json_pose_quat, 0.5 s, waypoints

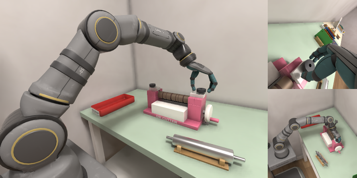R 564 -211 150, 1 0 -100, 13 -99 0, 41, tips 13 12 105, 18 66 106, 3 66 105. Base. Camera 21 -308 313, 74 62 -28, 62 -78 -8
{"arm": {"position": [0.564, -0.211, 0.150], "rotation": [0.002, -0.998, -0.066, -0.004], "gripper": 0.041, "thumb": [0.013, 0.012, 0.105], "index": [0.018, 0.066, 0.106], "middle": [0.003, 0.066, 0.105]}, "base": [0.000, 0.000, 0.000]}

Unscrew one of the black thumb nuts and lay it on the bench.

{"arm": {"position": [0.564, -0.210, 0.150], "gripper": 0.013, "thumb": [0.013, 0.029, 0.102], "index": [0.017, 0.054, 0.104], "middle": [0.003, 0.058, 0.104]}}
